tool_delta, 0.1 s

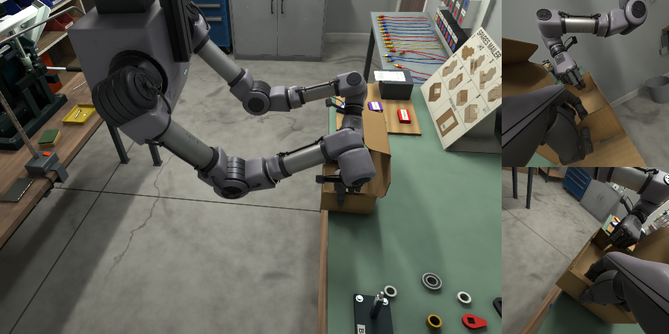R 213 772 692, 0 99 -11, 15 11 98, 7, tips 14 44 125, 22 66 124, 5 65 124, -12 44 55, -28 41 51. L 255 780 892, -16 96 -24, 9 25 96, 0, tips 15 -36 108, 21 -50 109, 5 -45 63, -12 -43 56, -28 -40 50. Base. Camera 1660, -4 67 74, 100 5 0

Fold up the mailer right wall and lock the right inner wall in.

R501500503499502501493t506535483i499491497m500491496r500499501l500500500 L502501505500501500500t502494498i499508496m500500500r500500500l500500500 B500500500
